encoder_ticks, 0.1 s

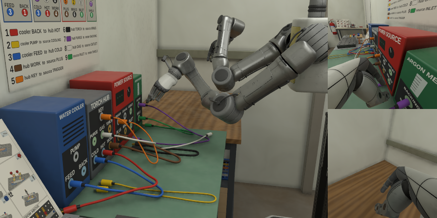R joints 57 -5 49 131 -42 -116 6, 504 -443 292, 37 21 -91, 44 -90 -3, 18, tips 15 27 134, 16 75 136, 7 47 80, -11 43 71. L joints 47 1 -39 82 -19 -116 134, 718 65 163, 58 -5 -81, -5 -100 3, 8, tips 16 -34 134, 16 -69 135, 6 -47 80, -11 -43 71. Torso joints 740. Base. Camera 330 1410 507, 22 -94 -27, -97 -23 0
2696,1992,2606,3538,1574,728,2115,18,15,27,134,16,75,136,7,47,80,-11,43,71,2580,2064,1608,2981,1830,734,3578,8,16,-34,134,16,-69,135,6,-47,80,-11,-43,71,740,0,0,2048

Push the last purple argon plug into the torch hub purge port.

2696,1991,2606,3537,1573,729,2116,18,15,27,134,16,76,136,7,47,80,-11,43,71,2516,2127,1633,3093,1820,756,3503,0,16,-33,134,16,-69,136,6,-47,81,-11,-43,72,739,0,0,2048
